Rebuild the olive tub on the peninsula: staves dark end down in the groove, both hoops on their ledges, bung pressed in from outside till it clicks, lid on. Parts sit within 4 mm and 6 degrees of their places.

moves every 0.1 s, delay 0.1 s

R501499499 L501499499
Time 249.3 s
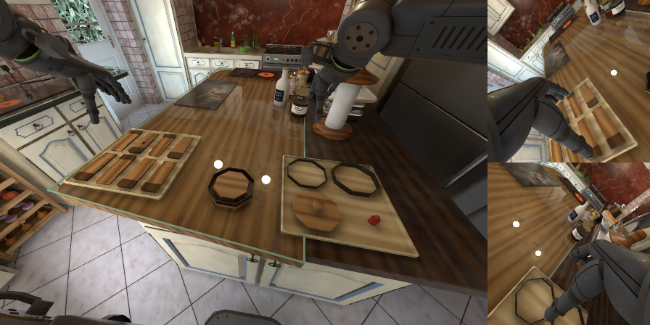C543 R544548349500600500514500599081t513490603i518589604m503590605r489590602l476588586e592507269 L425543338500600500486500401081t513510603i518411604m503410605r489410602l476412586e381518254 E508543

R501498499 L501497498
R501493498e500494501 L501493498e501493501
R501486498e500487501 L501486498e500486501
R501478498e500479501 L501478499e500478501
R501472498e499474501 L501471498e501473501
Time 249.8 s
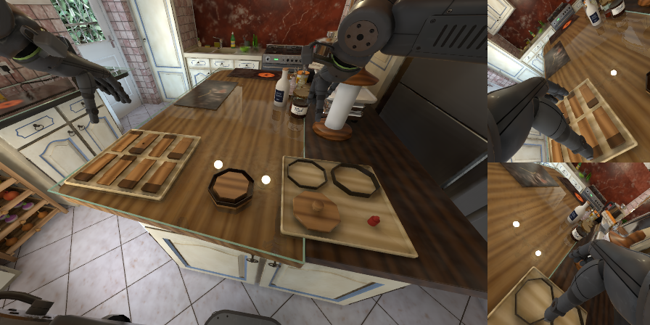C544 R544548349500600500514500599081t513490603i518589604m503590605r489590602l476588586e592506269 L425542338500600500486500401081t513510603i518411604m503410605r489410602l476412586e381518254 E508543

R501467499e499472501 L501467499e502469501
R501467499e499471501 L501466499e502469501
R501467499e499471501 L500467499e502469501
R501470499e499472501 L500469499e501470500
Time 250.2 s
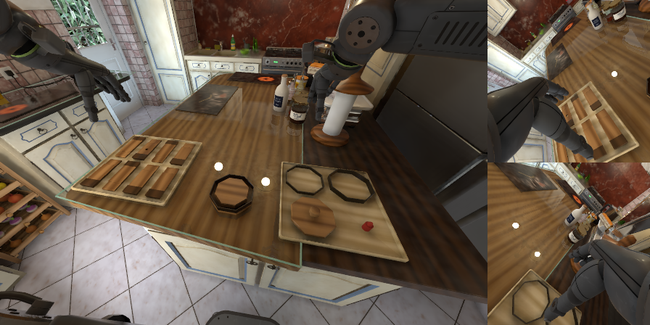C543 R544547349500600500514500599081t513490603i518589604m503590605r489590602l476588586e592506269 L425541338500600500486500401081t513510603i518411604m503410605r489410602l476412586e382517254 E508543

R501471499e499472501 L500471498e501471500
R500472498e499473501 L501472498e501471500
R500473498e500473501 L501474498e500473501
R501472498e500473501 L501472498e500472501
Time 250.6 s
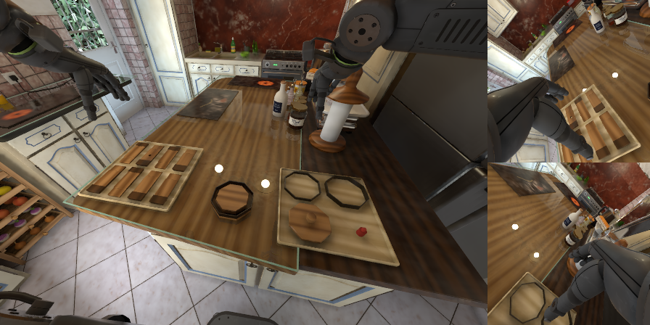C543 R544547349500600500514500599081t513490603i518589604m503590605r489590602l476588586e592506269 L425541338500600500486500401081t513510603i518411604m503410605r489410602l476412586e382517254 E508543

R501472499e500473501 L501471499e500472501
R501472499e500473501 L501471499e501471501
R501472499e499473501 L501472499e501472501
R501473498e500473501 L501473498e501473501
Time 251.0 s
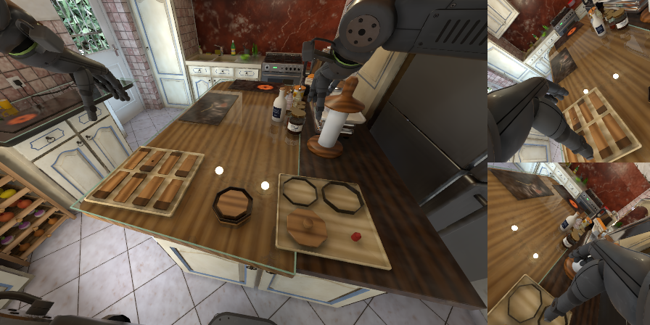C543 R544547349500600500514500599081t513490603i518589604m503590605r489590602l476588586e592506269 L425541338500600500486500401081t513510603i518411604m503410605r489410602l476412586e382517254 E508543

R501475498e500474501 L501475498e500474501
R501479498e501475501 L501479498e499476501
R501486499e500482502 L501486498e499483501
hold
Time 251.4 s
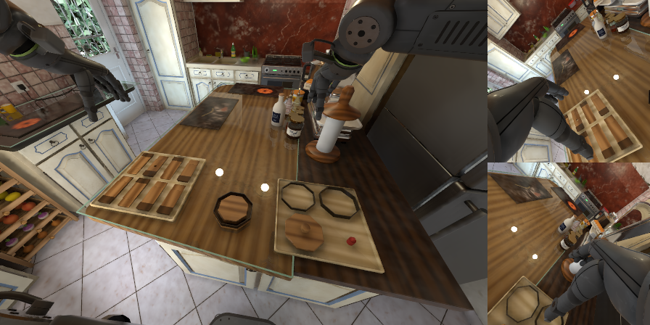C543 R544547349500600500514500599081t513490603i518589604m503590605r489590602l476588586e592506269 L425542338500600500486500401081t513510603i518411604m503410605r489410602l476412586e381517254 E508543

hold
hold
R501499498
hold
hold
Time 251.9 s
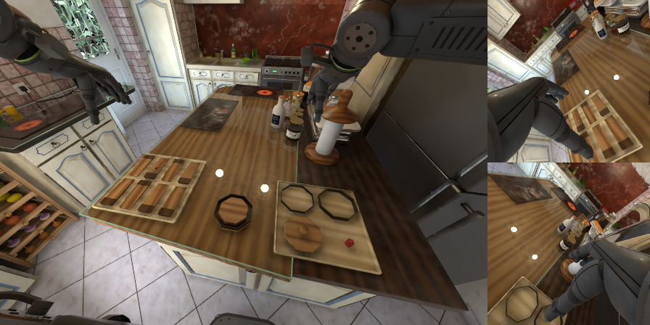C543 R544549349500600500514500599081t513490603i518589604m503590605r489590602l476588586e592507269 L425543338500600500486500401081t513510603i518411604m503410605r489410602l476412586e381518254 E508543

B500502498
B499508493
L500499499 B498516486
B497525478
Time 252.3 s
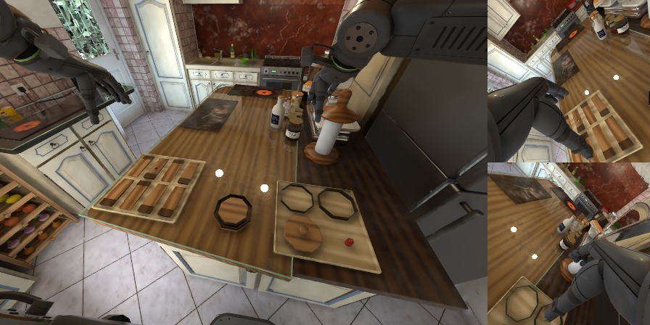C543 R544549349500600500514500599081t513490603i518589604m503590605r489590602l476588586e591507269 L425543338500600500486500401081t513510603i518411604m503410605r489410602l476412586e380518254 E508543

B497533471
B496540464
B496546458
B496552454
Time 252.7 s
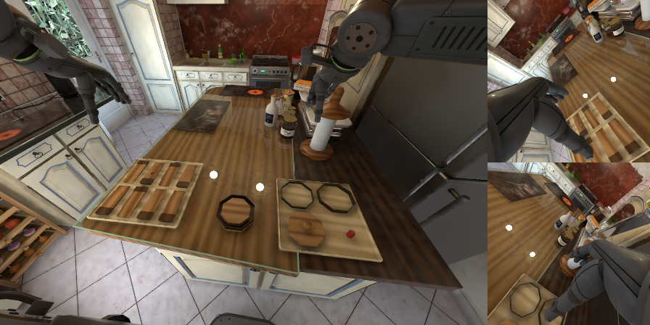C543 R544548349500600500514500599081t513490603i518589604m503590605r489590602l476588586e591507269 L425543338500600500486500401081t513510603i518411604m503410605r489410602l476412586e380518254 E508543

B496556450
B495559447
B495561446
B496562446
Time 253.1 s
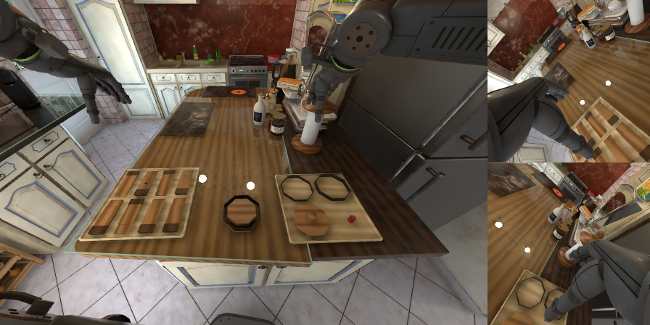C543 R544549349500600500514500599081t513490603i518589604m503590605r489590602l476588586e592507269 L425543338500600500486500401081t513510603i518411604m503410605r489410602l476412586e381518254 E508543

B496561446
B495559447
B495555450
B496551455
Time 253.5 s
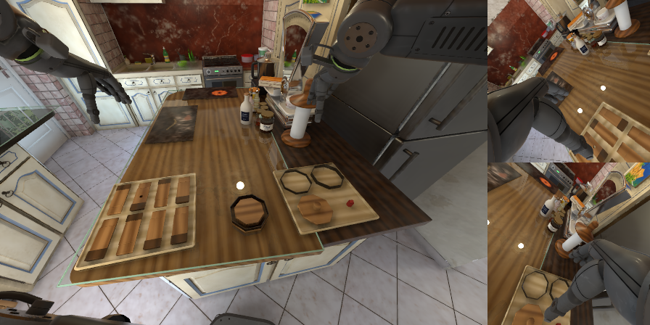C543 R544548349500600500514500599081t513490603i518589604m503590605r489590602l476588586e593507269 L425543338500600500486500401081t513510603i518411604m503410605r489410602l476412586e382518254 E508543

B497545460
B497539465
B497531472
B497524479
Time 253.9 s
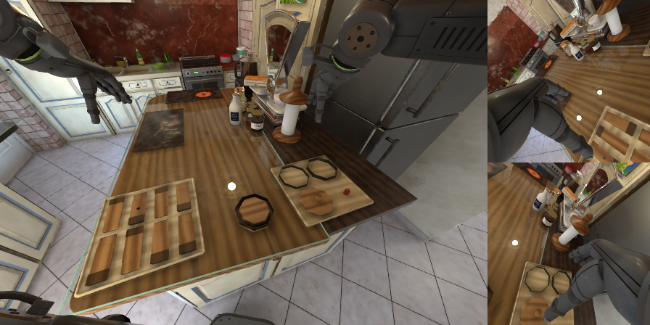C543 R545548349500600500514500599081t513490603i518589604m503590605r489590602l476588586e593507269 L425543338500600500486500401081t513510603i518411604m503410605r489410602l476412586e382517254 E508543

B498515486
B499507494
hold
hold
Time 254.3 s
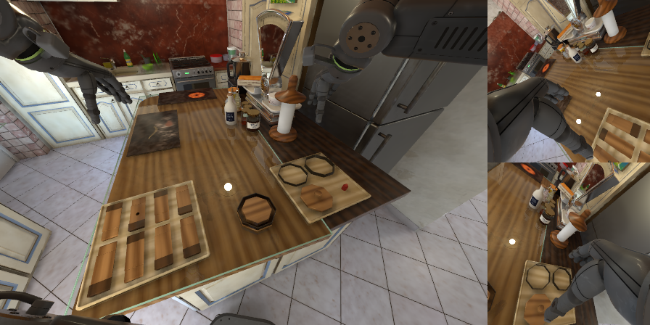C543 R545548349500600500514500599081t513490603i518589604m503590605r489590602l476588586e594507269 L425543338500600500486500401081t513510603i518411604m503410605r489410602l476412586e383517254 E508543

hold
hold
hold
hold
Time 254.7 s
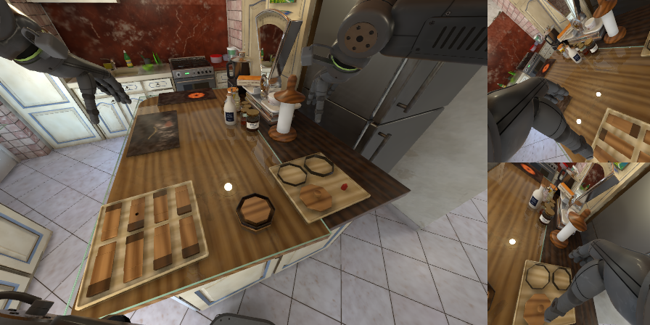C543 R544549349500600500514500599081t513490603i518589604m503590605r489590602l476588586e592507269 L425543338500600500486500401081t513510603i518411604m503410605r489410602l476412586e381518254 E508543

hold
hold
E501501
E513511
